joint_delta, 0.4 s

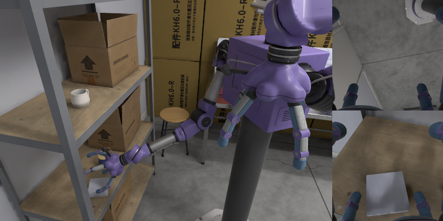R joints 19 -8 57 -53 -27 -159, 796 -236 129, 85 -25 -46, -51 -59 -63, 178, tips 0 -99 179, 99 0 179, 0 99 179, -99 0 179. L joints 24 135 129 -72 102 -95, 329 364 694, 0 0 -100, 0 -100 0, 195, tips 0 110 179, 110 0 179, 0 -110 179, -110 0 179. Camera 689 711 1001, -27 -83 -49, -95 31 0

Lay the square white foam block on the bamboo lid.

R566509347318536695500t500500500i500500500m500500500r500499500 L499500500501500500500
